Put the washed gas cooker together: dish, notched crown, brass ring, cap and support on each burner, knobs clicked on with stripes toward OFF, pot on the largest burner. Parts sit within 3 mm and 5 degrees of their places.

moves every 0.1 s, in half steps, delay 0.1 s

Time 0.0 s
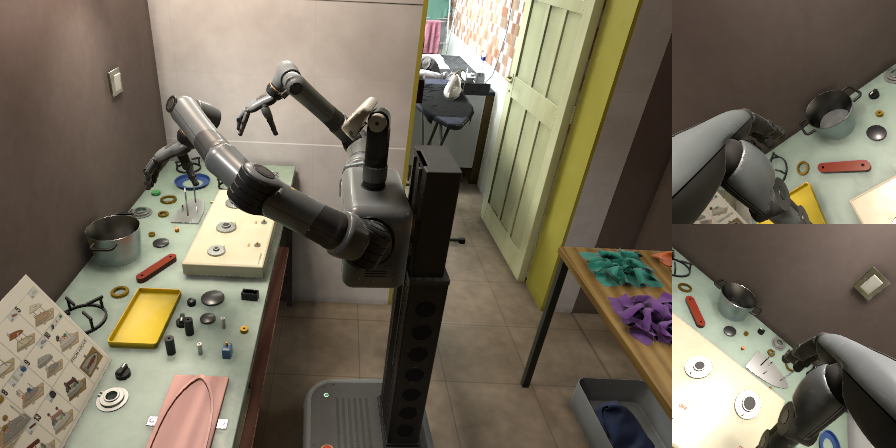C530 R438646660501600500400501497096t517487622i529606624m506607625r482607621e525659678 L392649564500600500600500503096t517513622i529394623m506393625r482393621e460616488

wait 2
L502504504504500498500
L502508510511500496500
L504514517518500494500
L507518522523500491500
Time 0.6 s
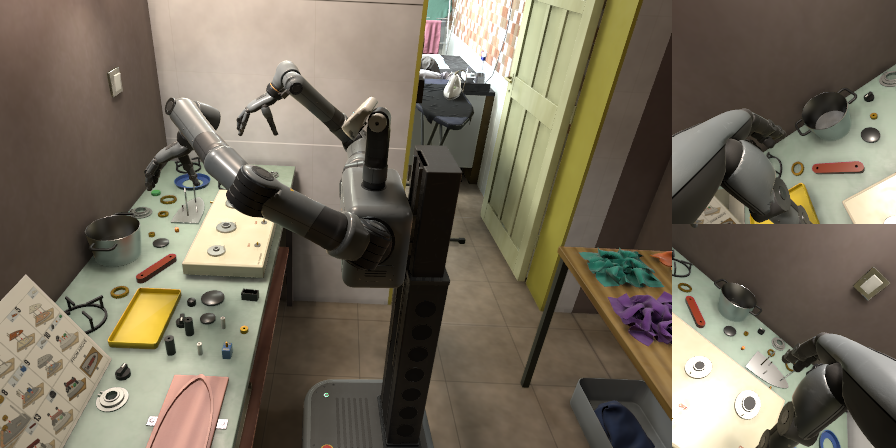C530 R438646660501600500400501497096t517487622i529606624m506607625r482607621e525659678 L392650566502600506600498503096t517513622i529394623m506393625r482393621e459617488

L508520528530500489500
L511518533539498486500
L513516534547496482500
L513512537552494479500
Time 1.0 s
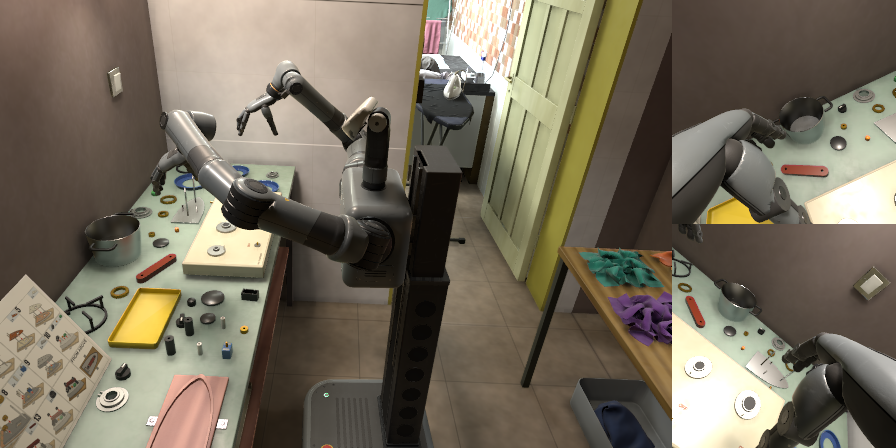C530 R438646660501600500400501497096t517487622i529606624m506607625r482607621e525659678 L395654574511595530599488502096t517513622i529394623m506393625r482393621e457622484

L514504536558490476500
L514492533564488471500
L510480525570484467500
L504468511574480463500
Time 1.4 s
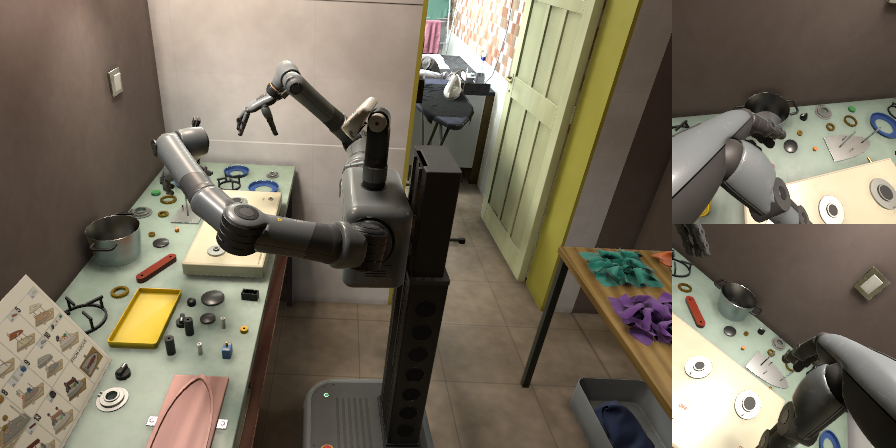C530 R438646660501600499400501497096t517487622i529606624m506607625r482607621e525659678 L398653583523569569595468500096t517513622i529394623m506393625r482393621e454634476

L495456496579476457500
L485448477583472452500e513572445
L472442455584470448500
L460440429586466445500
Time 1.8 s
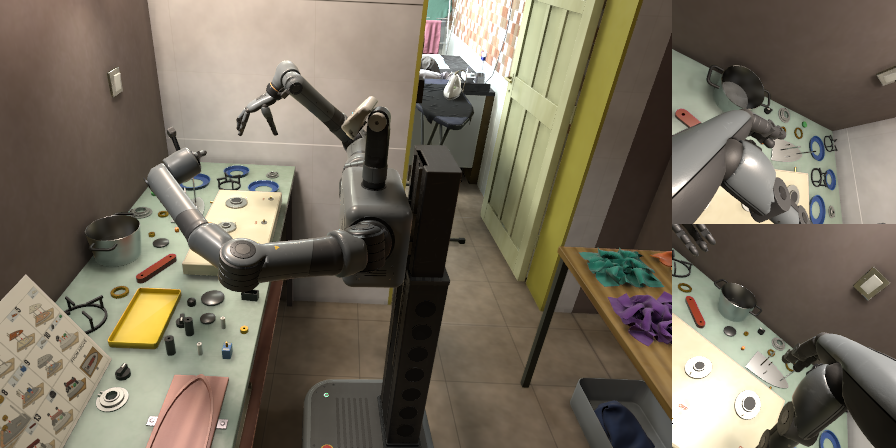C530 R437646660501600500400501497096t517487622i529606624m506607625r482607621e525659678 L396640581520510598580441489096t517513622i529394623m506393625r482393621e455649465

L451444400590464440500
L442454371592462439500
L434468346592462439500
L435488324594460439500
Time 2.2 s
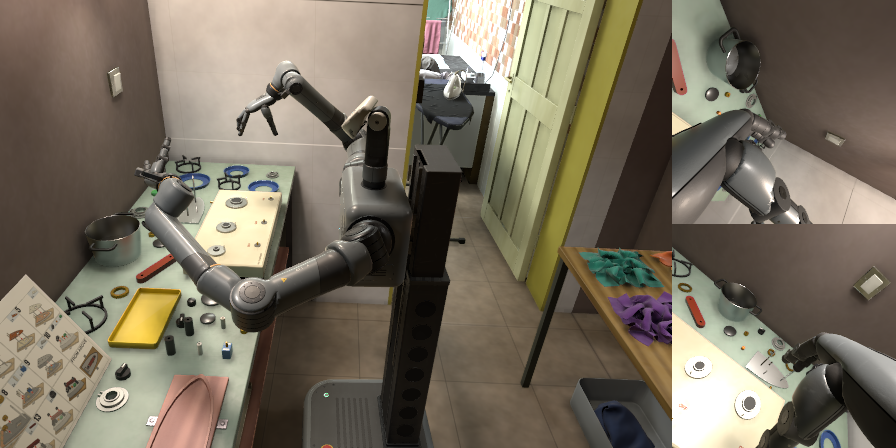C530 R437646660501600499400501497096t517487622i529606624m506607625r482607621e525659678 L383627557483446582556426462096t517513622i529394623m506393625r482393621e463666453

L440510305594458439500
L451532293593458440500
L464552286593458443500
L481574284592456447500
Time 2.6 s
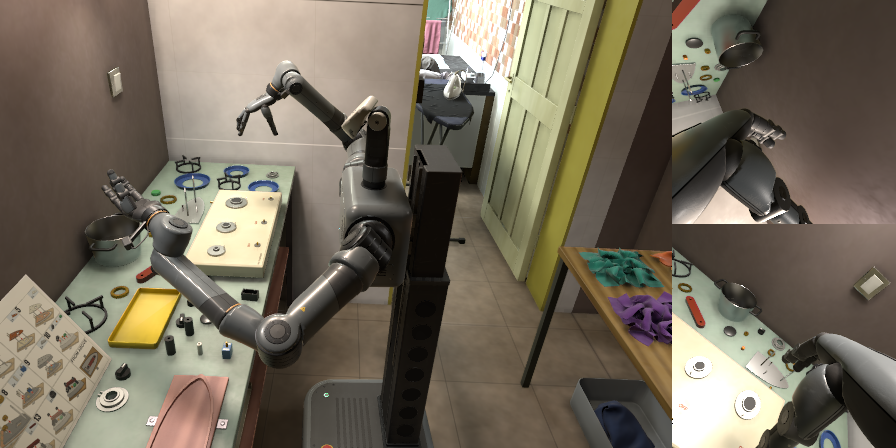C530 R437646660501600499400501497096t517487622i529606624m506607625r482607621e525659678 L369630513435427522541442429096t517513622i529394623m506393625r482393621e477680442

L501590286594452449500
L519598290599452448500e585530465
L528592316604458452500e573520473
L525576363602468458500e547504482
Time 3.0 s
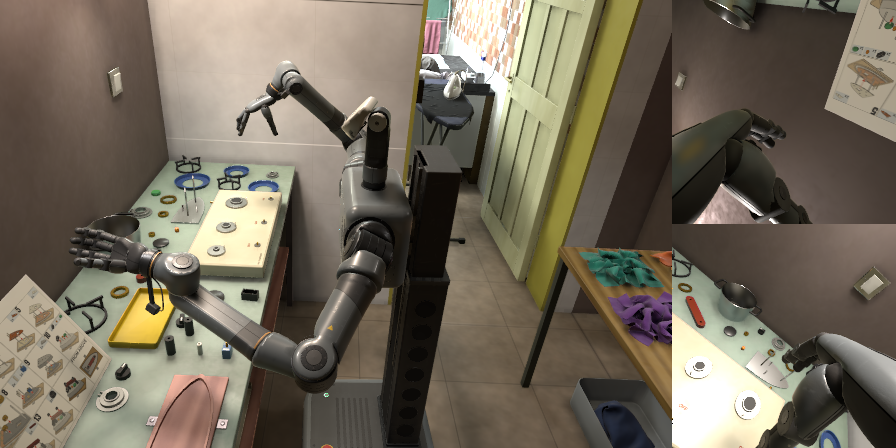C530 R438646660501600499400501497096t517487622i529606624m506607625r482607621e525659678 L369650465417468455552482416096t517513622i529394623m506393625r482393621e496688433

L521558405594474464500
L520552433585478468500
L525550443581478469500
L532548441577476468500
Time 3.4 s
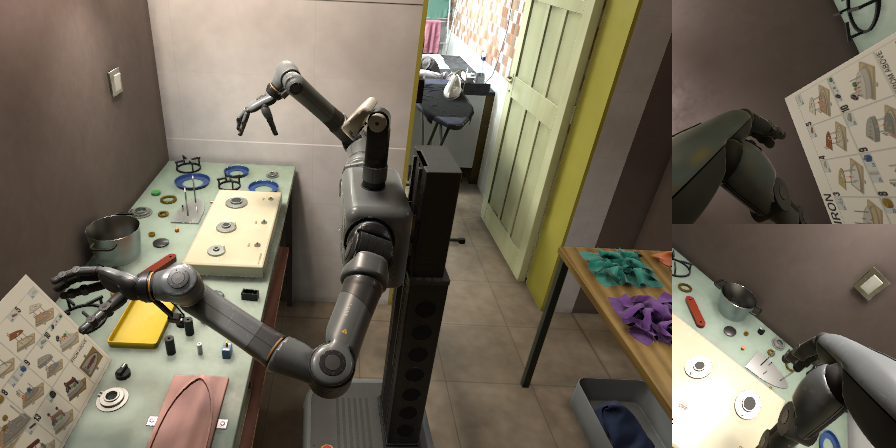C530 R437646660501600500400501497096t517487622i529606624m506607625r482607621e525659678 L374665444426528439567521429096t517513622i529394623m506393625r482393621e504687430

L541548433571472466500
L552544426565466466500
L561538428563462467500
L567532434557462467500e526480488
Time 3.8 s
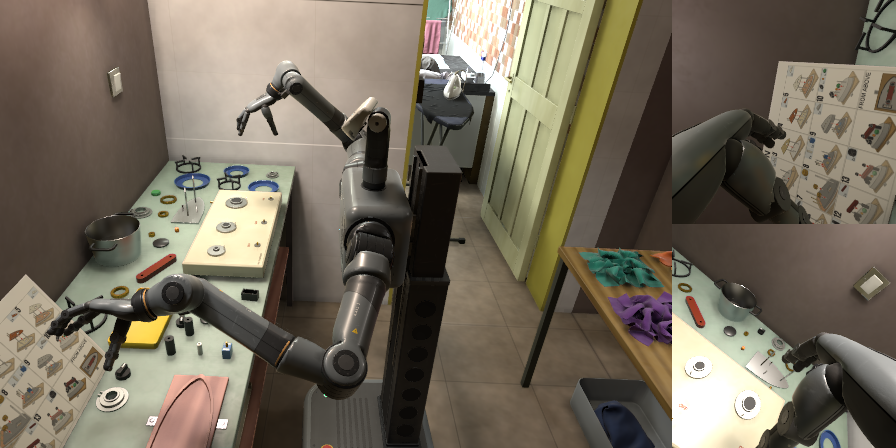C530 R438646660501600500400501497096t517487622i529606624m506607625r482607621e525659678 L385677430451573453586532461096t517513622i529394623m506393625r482393621e509685427

L568524445550464469500e524474487
L568518458543468471500e522478490
L563510469539474473500e518482491
L557506480534478476500e514484493
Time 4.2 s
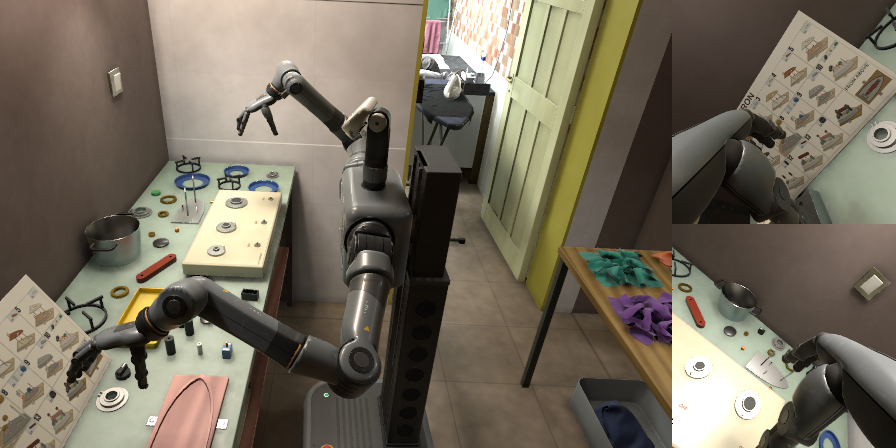C530 R438646660501600500400501497096t517487622i529606624m506607625r482607621e525659678 L401683419480595476598520495096t517513622i529394623m506393625r482393621e515681425

L549502489528482479500e515486495
L541498493524486484500e510486495
L534498494519488487500e508490497
L525498498513492490500e505490497
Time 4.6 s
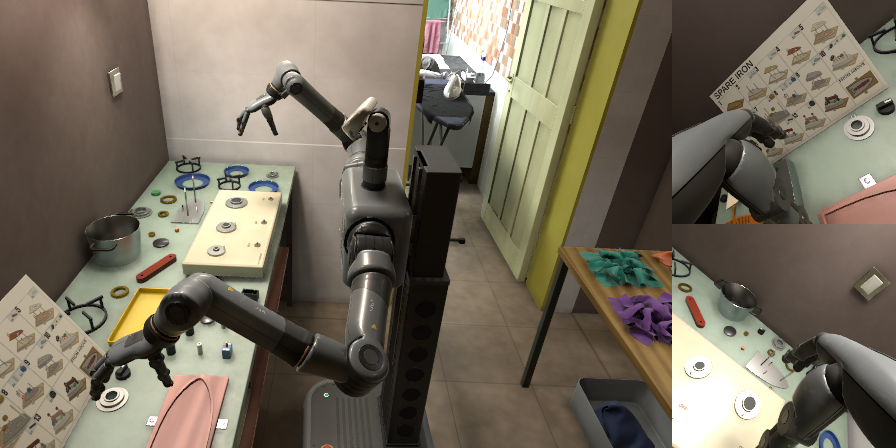C530 R438646660501600500400501497096t517487622i529606624m506607625r482607621e525659678 L411684418495600495599505509096t517513622i529394623m506393625r482393621e518678424

L516498500509496492500
L508500499504498495500
hold
hold
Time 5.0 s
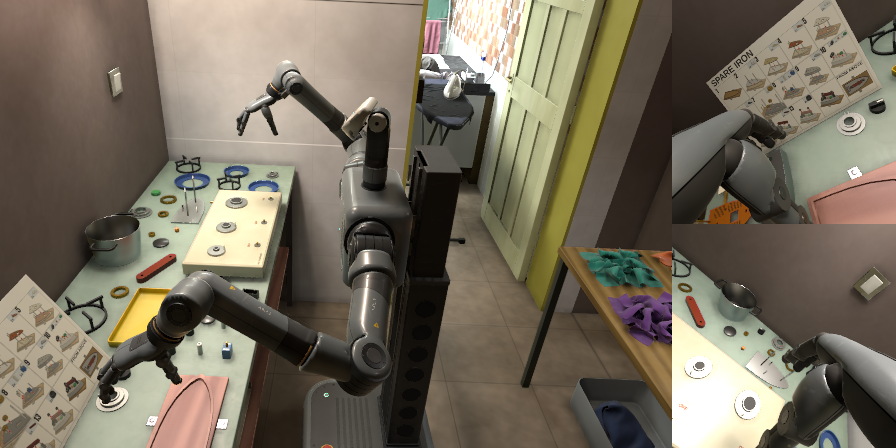C530 R438646660501600500400501497096t517487622i529606624m506607625r482607621e525659678 L415684418500600500599500513096t517513622i529394623m506393625r482393621e519677423

hold
R500500500
R494506500
R486514504497500500500e492512501
R478522505494500500500e484522500 Le497502500
R469530505493500502500e480526499
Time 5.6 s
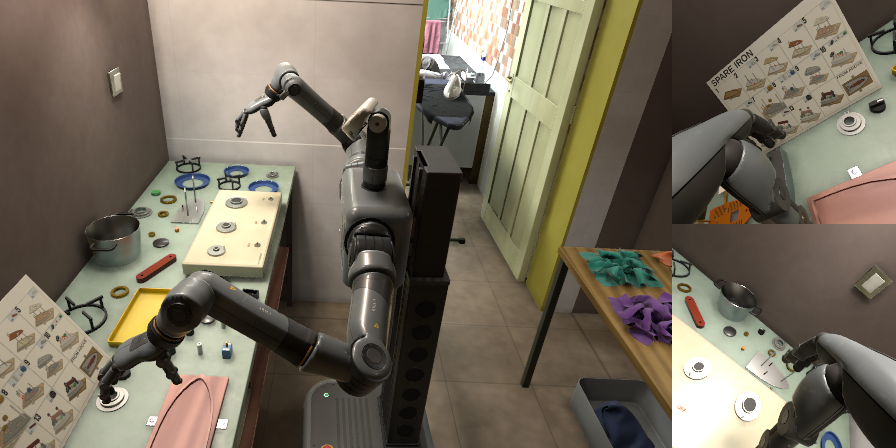C530 R436648660501600498400501497096t517487622i529606624m506607625r482607621e524660678 L415684418500600500599500513096t517513622i529394623m506393625r482393621e519677423

R462538502492498501500e476530498
R454546495492496501500e467538496
R445552485492494501500e458538493
R435554474494492500500e452538491 L500500500
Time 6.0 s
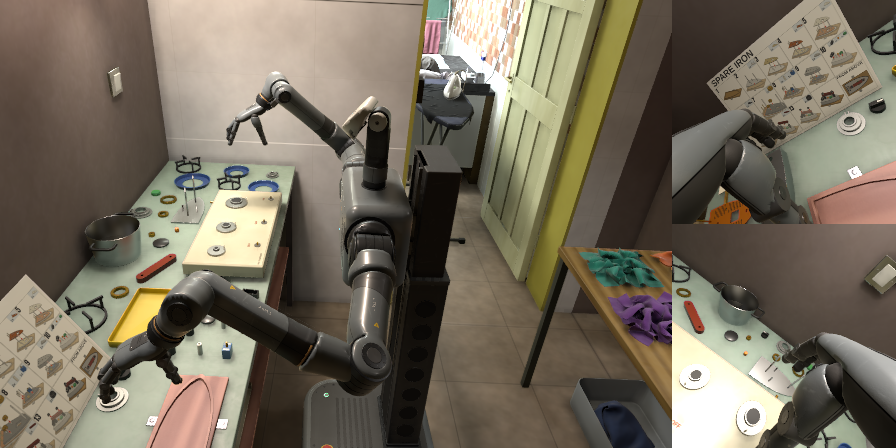C530 R427657659501600492400500495096t517487622i529606623m506607625r482607621e519666677 L415684418500600500599500513096t517513622i529394623m506393625r482393621e519677423

R430556462494490500500e445534487
R429556447494488500500e441534483
R428554433499486502500e436530480
R429550423502484501500e434528475
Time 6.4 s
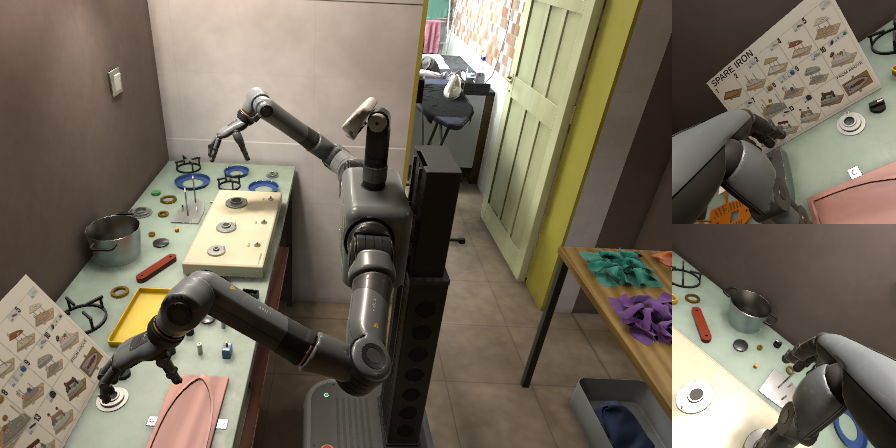C530 R411669650502599488401501486096t517487622i529606623m506607625r482607621e507673675 L415684418500600500599500513096t517513622i529394623m506393625r482393621e519677423

R432544413503482503500e434522473
R437538407505480504500e435516471
R446532406505480504500
R455526411507482504500
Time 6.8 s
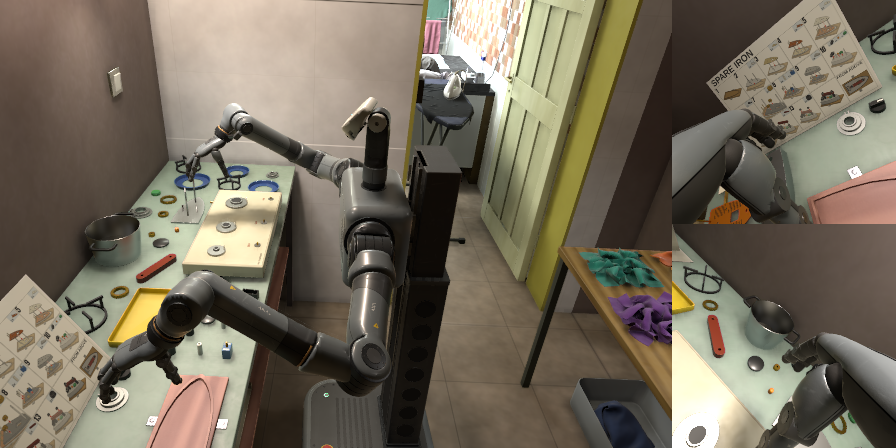C530 R397679631503600492404500472096t517487622i529606623m506607625r482607621e492678669 L415684418500600500599500513096t517513622i529394623m506393625r482393621e519677423

R464520419509484505500
R472514428507486504500
R480510443505488504500e472498481
R487508460505492504500e481492489
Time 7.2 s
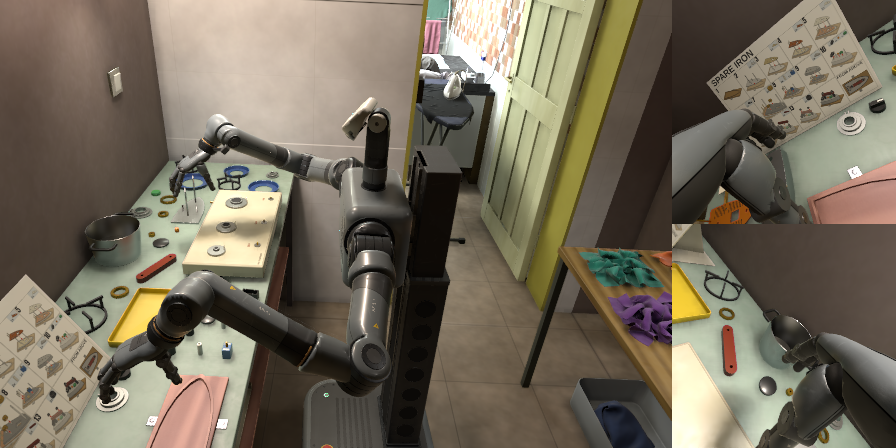C530 R389683614502600498408501461096t517487622i529606623m506607625r482607621e481678663 L415684418500600500599500513096t517513622i529394623m506393625r482393621e519677423

R494504476503496503500
hold
hold
R500500500
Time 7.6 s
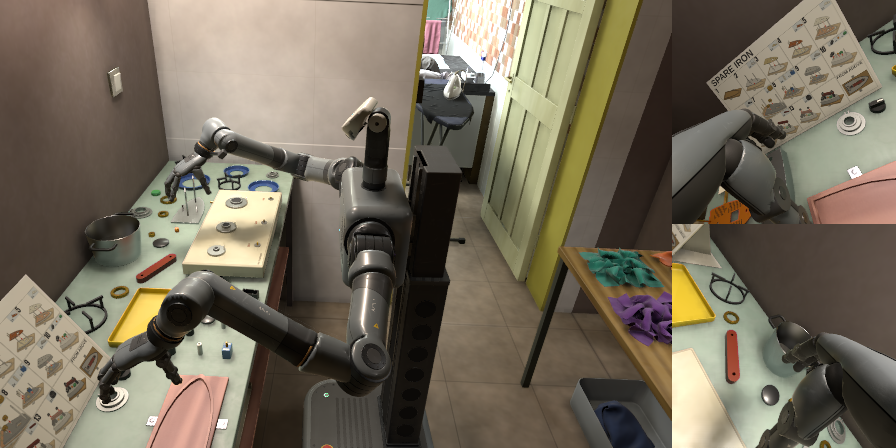C530 R388684610500600500409500459096t517487622i529606623m506607625r482607621e478677661 L415684418500600500599500513096t517513622i529394623m506393625r482393621e519677423

R500500500
L500498500t500498501i500502501m500502500r500502500
L500486500t500493502i499507501m500508500r501508500
L500472500t500489501i499511501m500512500r501512500
L500452500t500490501i499512500m500512500r501512500
L500434500t500488500i499512500m500512500r501512500
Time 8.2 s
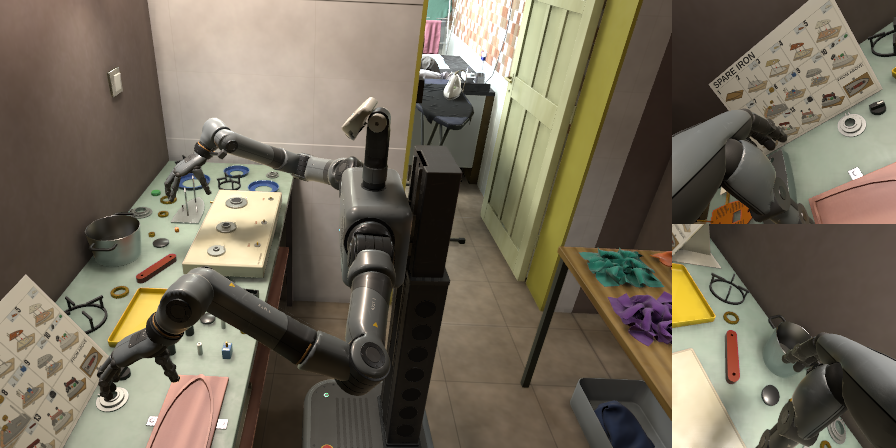C530 R388684610500600500409500459096t517487622i529606623m506607625r482607621e478677661 L415681418500600500599500513089t517507624i528401625m506400625r483400621e518676423

L500426500t500488500i499512500m500512500r501512500
L500428500t500488500i499512500m500512500r501512500
L500444500t500488500i499512500m500512500r501512500
L500462500t500489500i500505500m500510500r501506500
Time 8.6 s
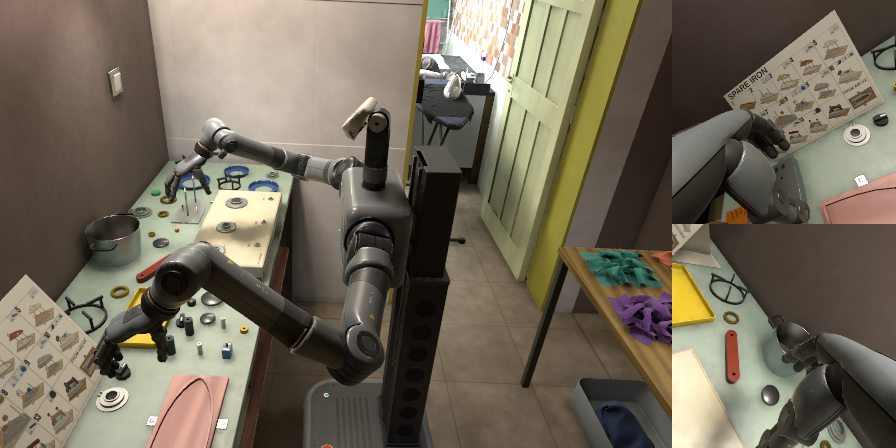C530 R388684610500600500409500459096t517487622i529606623m506607625r482607621e478677661 L415666418500600500599500513060t517492624i527416625m506415625r484415621e514668422

L500482500i500505500m500505500r500505500
L500494500t500498500i500503500m500503500r500503500
Lt500502500i500501500r500503500
Lt500492498i500506499m500504499
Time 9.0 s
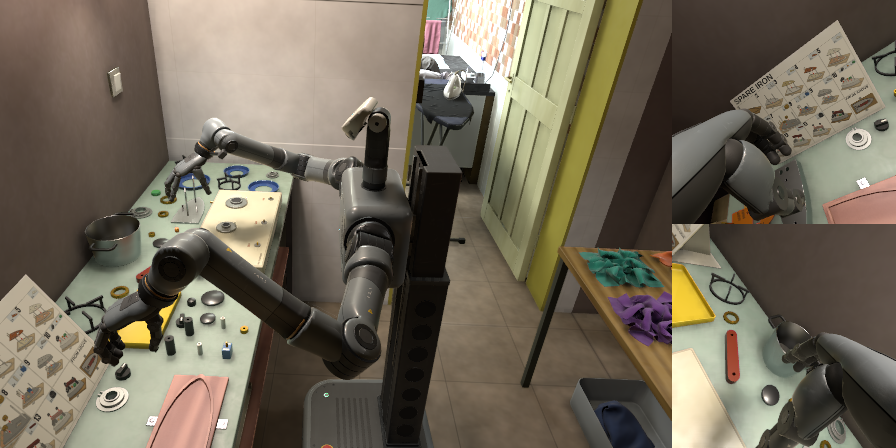C530 R388684610500600500409500459096t517487622i529606623m506607625r482607621e478677661 L415661418500600500599500513042t517482624i526424625m506424625r485423621e513664422

Lt500501500i500499500m500501500
Lt499504500i500496501m500503499r500501500
Lt499515502i501484502m500515489r501511496
Lt500521501i502480501m500527472r502529478
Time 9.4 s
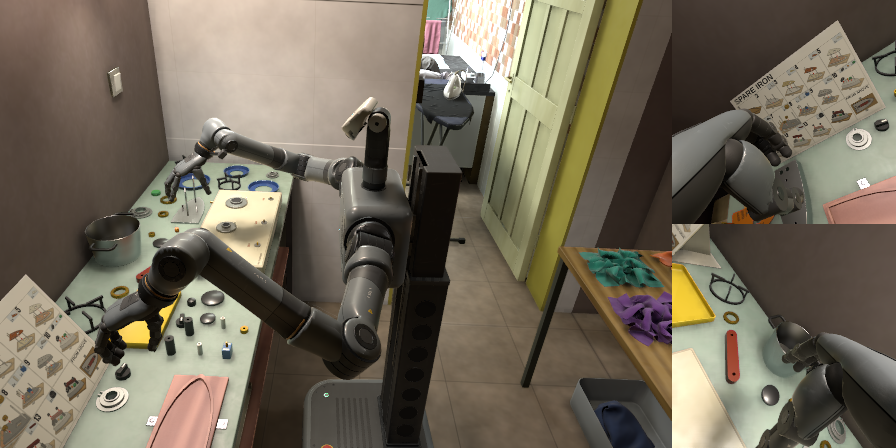C530 R388684610500600500409500459096t517487622i529606623m506607625r482607621e478677661 L415661418500600500599500513040t517482623i526424625m506426624r485425621e513664422

Lt501521499i502475498m500525462r502534458
Lt501519497m500515467r501522453
Lt500513497m500503480r500507468
Li500497499m500502492r500501488
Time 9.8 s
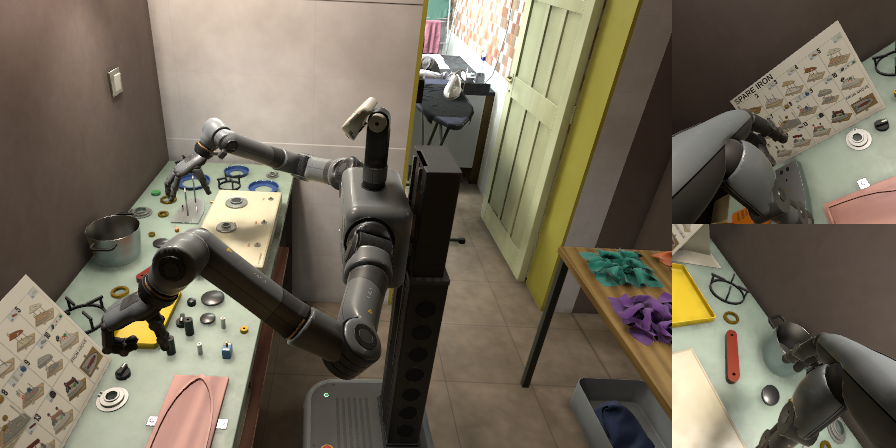C530 R388684610500600500409500459096t517487622i529606623m506607625r482607621e478677661 L415661418500600500599500513062t517505624i529398625m506455587r487460582e513664422

Lm500501494r500500495
Lm500501496
hold
hold
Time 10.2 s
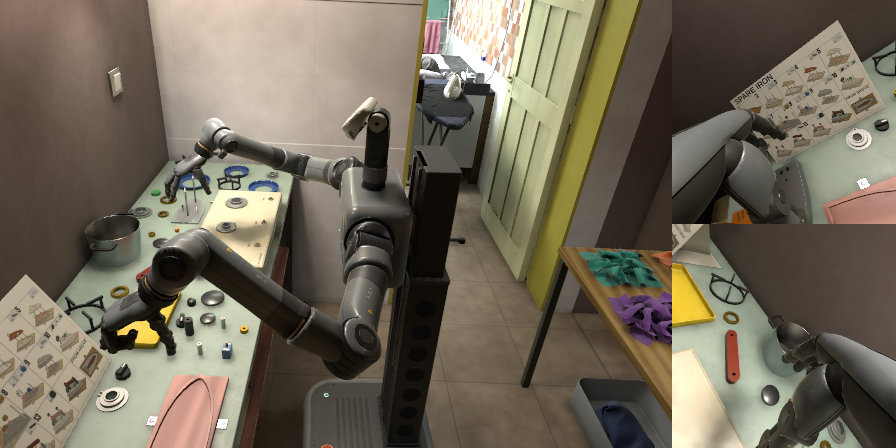C530 R388684610500600500409500459096t517487622i529606623m506607625r482607621e478677661 L415661418500600500599500513071t517513622i529395624m506456576r487460567e513664422

Rr501487502
Rr503461495
Rr505439469
Rr504447451
Rr502472456
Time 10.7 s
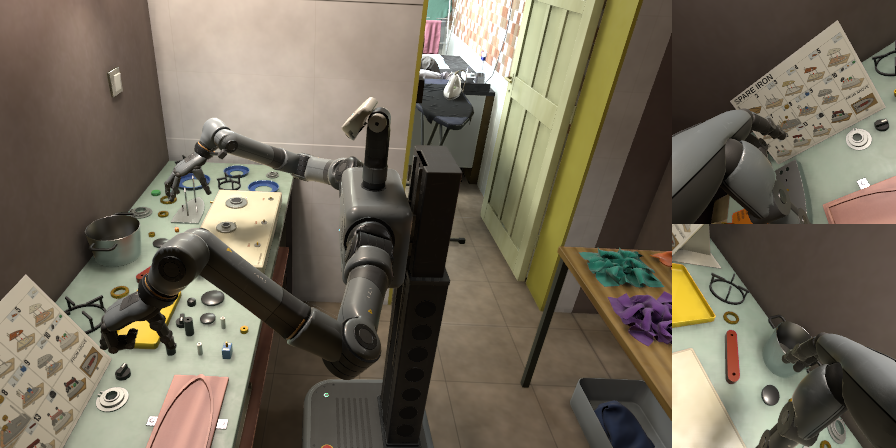C530 R388684610500600500409500459096t517487622i529606623m506607625r485567615e478677661 L415661418500600500599500513071t517513622i529395624m506456575r487460567e513664422

Rr500493476
Rr500499492
Rr500500495
Rr500501495
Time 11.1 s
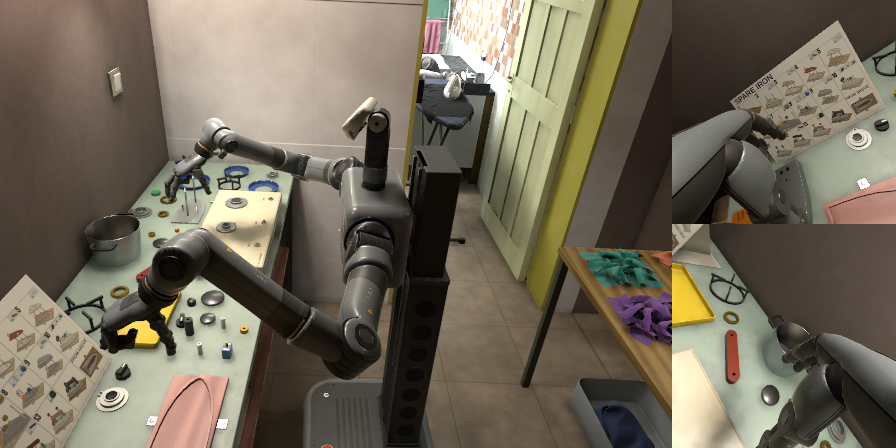C530 R388684610500600500409500459096t517487622i529606623m506607625r487539571e478677661 L415661418500600500599500513071t517513622i529395624m506456575r487460567e513664422

B504500496
B515500484
B528499468
R490506505 L486504504 B534499459
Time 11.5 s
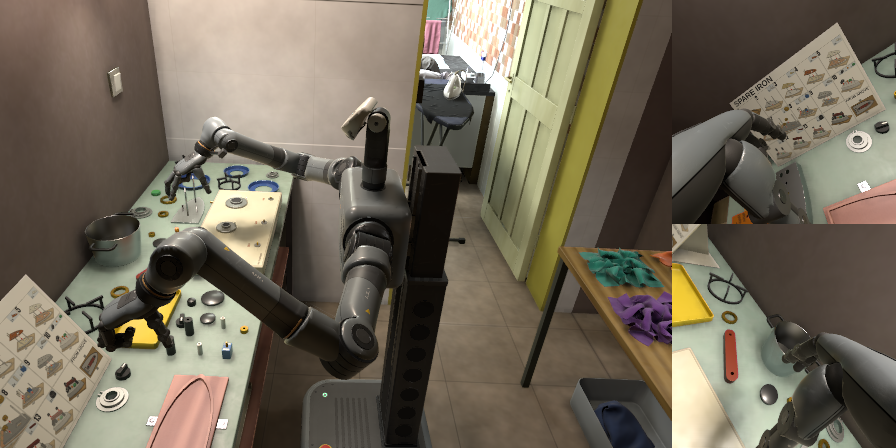C530 R387683611500600500408500460096t517487622i529606623m506607625r487540567e477677662 L412660419499600500599501511071t517513622i529395624m506456575r487460567e508664422

B529499467
R500502503 B515500484
R512492495 L517494496 B503500489
B498500478
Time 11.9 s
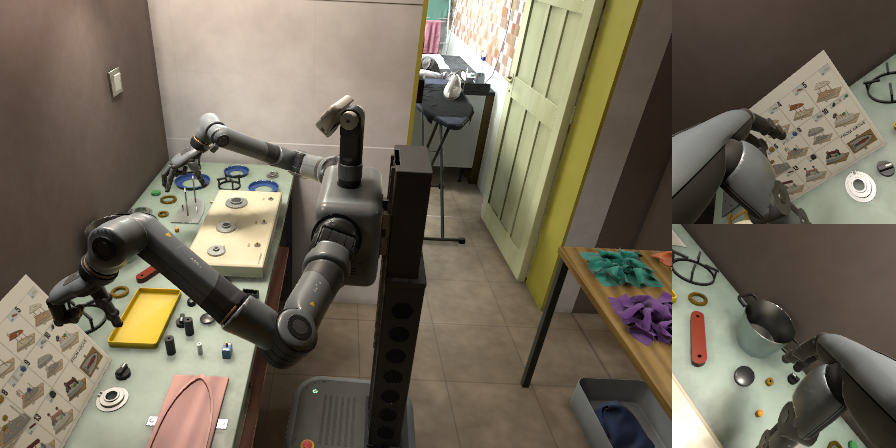C530 R379685628501600499405501469096t517487622i529606623m506607625r487540566e477677668 L384662434501600499600499502071t517513622i529395624m506456575r487460567e484664427

R515490497 L517496496 B498500458
L494498508 B499500442
R490512512 B501500434
L492502506 B501500436
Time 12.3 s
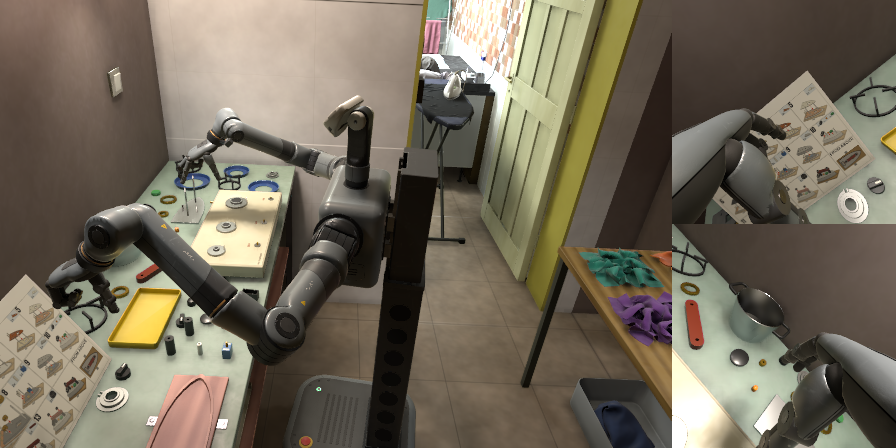C530 R392683641500600500402500479096t517487622i529606623m506607625r487540566e490677672 L377661448499600500600501491071t517513622i529395624m506456575r487460567e473664432

B500500445
B500500460
R501496496 L505498494 B500500478
R494502498
